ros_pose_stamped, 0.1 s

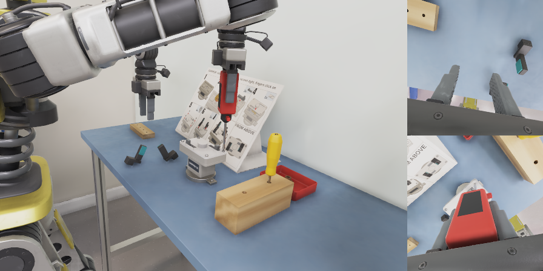R 470 -96 1102, 0 0 -100, -38 -92 0, 42. L 356 200 981, 0 0 -100, 11 -99 0, 46. Base. Camera 46 -682 1256, 49 80 -35, 86 -50 6
right_pose: {position: {x: 0.4698, y: -0.0960, z: 1.1022}, orientation: {x: 0.981, y: -0.194, z: 0.003, w: 0.001}}
right_gripper: {position: 0.0419}
left_pose: {position: {x: 0.3558, y: 0.1996, z: 0.9815}, orientation: {x: 0.998, y: 0.055, z: 0.001, w: 0.000}}
left_gripper: {position: 0.0463}
base: {forward: 0.0000, left: 0.0000, turn_left: 0.000}

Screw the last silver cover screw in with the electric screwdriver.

right_pose: {position: {x: 0.4700, y: -0.0971, z: 1.1012}, orientation: {x: 0.981, y: -0.196, z: -0.002, w: -0.001}}
right_gripper: {position: 0.0318}
left_pose: {position: {x: 0.3565, y: 0.1995, z: 0.9812}, orientation: {x: 0.999, y: 0.054, z: 0.001, w: 0.000}}
